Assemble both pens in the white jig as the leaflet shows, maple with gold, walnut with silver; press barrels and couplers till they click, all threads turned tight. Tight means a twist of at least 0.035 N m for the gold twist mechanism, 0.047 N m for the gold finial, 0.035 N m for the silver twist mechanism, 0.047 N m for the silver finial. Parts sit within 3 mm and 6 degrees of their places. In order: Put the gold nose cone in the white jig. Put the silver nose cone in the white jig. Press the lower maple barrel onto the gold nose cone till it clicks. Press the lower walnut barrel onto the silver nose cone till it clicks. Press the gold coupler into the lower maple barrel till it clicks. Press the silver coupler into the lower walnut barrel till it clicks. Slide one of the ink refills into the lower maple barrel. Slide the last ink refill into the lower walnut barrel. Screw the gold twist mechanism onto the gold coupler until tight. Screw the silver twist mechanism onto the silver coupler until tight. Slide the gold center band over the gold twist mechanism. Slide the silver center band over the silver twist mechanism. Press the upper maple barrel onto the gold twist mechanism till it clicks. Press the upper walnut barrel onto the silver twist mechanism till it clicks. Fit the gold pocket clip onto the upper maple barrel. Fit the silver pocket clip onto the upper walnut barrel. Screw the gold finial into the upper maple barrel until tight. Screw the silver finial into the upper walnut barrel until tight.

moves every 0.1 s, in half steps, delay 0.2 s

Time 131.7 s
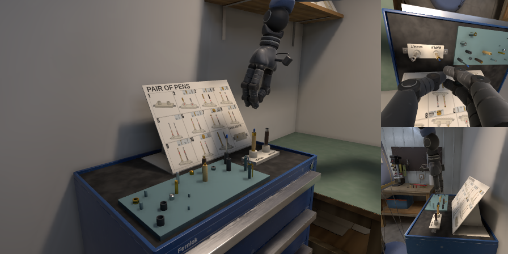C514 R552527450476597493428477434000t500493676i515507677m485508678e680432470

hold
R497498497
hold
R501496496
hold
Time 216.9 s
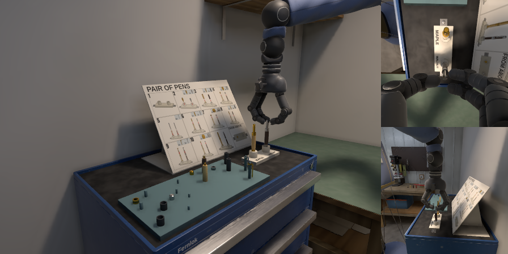C514 R570550463501600500429500570013t500481659i515517660m485516660e673437473

R496496499500410500500e496494499
R494496498500406500500
R494496498500404500500e497496500
R495498496500406500500
R494498495500406500500e493490499
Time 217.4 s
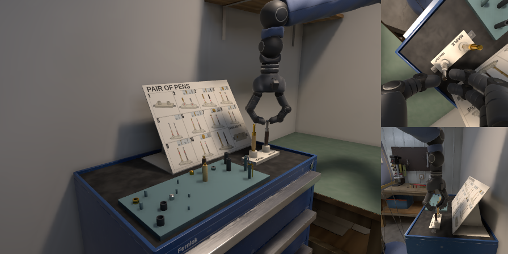C514 R568550463500600500400500491014t500481659i515517660m485517660e671435473

R494496495500406500500
R495494493500406500500
R497498492500406500500e493496499
R498498490500406500500e496492499
R498496490500406500500e496494499
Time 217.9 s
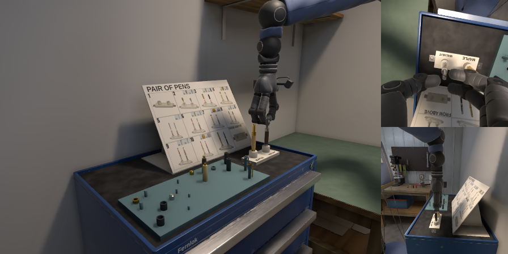C514 R567550462500600500446500416014t500481659i515517660m485517660e669432472

R498496490500406500500e498494499
R501496490500406500500e501494498
R504496490500406500500e501496498
R504498490500406500500e503498500
R502498491500408500500e503498500
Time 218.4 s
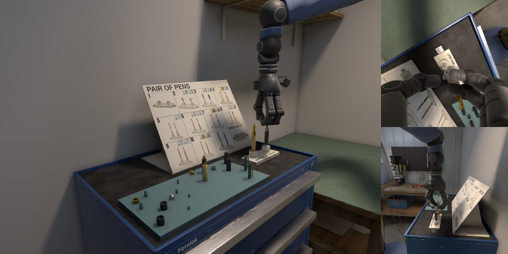C514 R567550461500600500534500406014t500481659i515517660m485517660e668429472

R504496493500408500500e504496498
R505496494500406500500e507496498
R505496494500406500500e507498498
R508498494500406500500e507498498
R507498495500406500500e507496498
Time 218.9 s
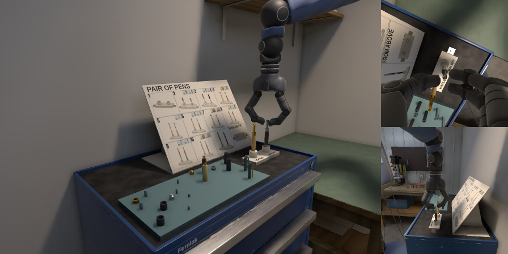C514 R568550459500600500595500469014t500481659i515517660m485517660e669427471

R505496497500408500500e507496498
R507496498500408500500
R506496500500410500500e507498498
R504498501500410500500
R504496501500410500500e504496498
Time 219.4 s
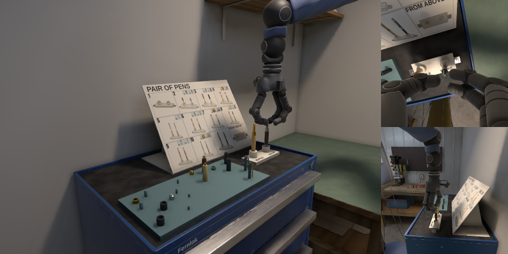C514 R570550460500600500584500554014t500481659i515517660m485517660e670425471

R504496501500410500500
R503496503500410500500e504496498
R503498503500418500500e509514502
R502498501500428500500e512526505
R500498500500452500500
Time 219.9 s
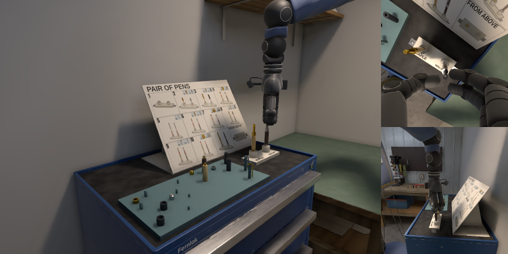C514 R570550461500600500522500597014t500481659i515517660m485517660e670424470

hold
R500496497500496500500
hold
hold
R500496497
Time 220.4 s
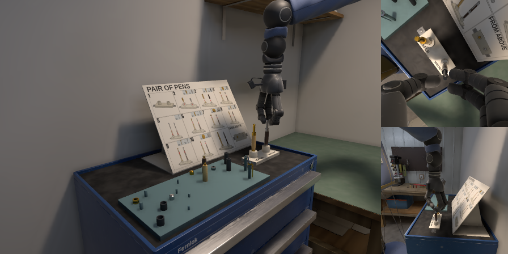C514 R571550461500600499493501600014t500481659i515517660m485517660e672426471

Rt500501500i500499500m500499500
Rt500505500i500495500m500495500
hold
Rt500505500i500495500m500495500
Rt500504500i500495500m500495500
Rt500504500i500495500m500495500
Rt500499500i500499500m500495500
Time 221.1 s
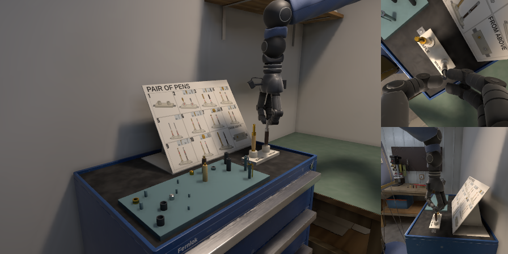C514 R571550462500600499493501600003t500487659i515512660m485511660e671426470

Rt500502498i500497498m500499499
R500498497t500505496i500495496m500498497
Rt500508494i500493495m500496496
Rt500507495i500493496
R500496494503518500500t500508496i500491496m500496499
